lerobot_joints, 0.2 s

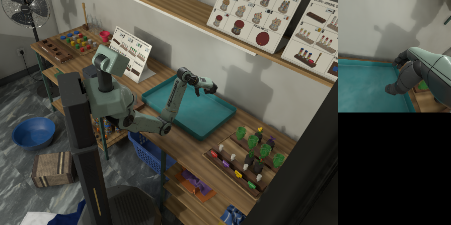R joints -26 41 114 -20 -108 22, 676 231 191, 21 11 -97, 97 -15 19, 70, tips 20 12 149, 31 101 150, 8 101 150, -13 49 80. Torso joints 464. Base. Camera -116 -1086 1400, 28 68 -68, 93 -36 3
{"j1.pos": -25.6, "j2.pos": 40.6, "j3.pos": 114.4, "j4.pos": -20.3, "j5.pos": -108.3, "j6.pos": 21.8, "grip.pos": 61, "thumb_x.pos": 19.8, "thumb_y.pos": 11.6, "thumb_z.pos": 149.1, "index_x.pos": 30.6, "index_y.pos": 101.2, "index_z.pos": 150.4, "middle_x.pos": 8.2, "middle_y.pos": 101.0, "middle_z.pos": 149.7, "ring_x.pos": -13.3, "ring_y.pos": 48.5, "ring_z.pos": 79.5, "t1.pos": 464.4, "forward.pos": 0.0, "left.pos": 0.0, "turn_left.pos": 0.0}

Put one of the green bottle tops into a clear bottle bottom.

{"j1.pos": -19.4, "j2.pos": 40.8, "j3.pos": 113.5, "j4.pos": -16.2, "j5.pos": -107.3, "j6.pos": 19.5, "grip.pos": 61, "thumb_x.pos": 19.9, "thumb_y.pos": 11.4, "thumb_z.pos": 149.1, "index_x.pos": 30.6, "index_y.pos": 101.4, "index_z.pos": 150.4, "middle_x.pos": 8.1, "middle_y.pos": 100.3, "middle_z.pos": 149.8, "ring_x.pos": -13.3, "ring_y.pos": 48.7, "ring_z.pos": 79.1, "t1.pos": 464.4, "forward.pos": 0.0, "left.pos": 0.0, "turn_left.pos": 0.0}
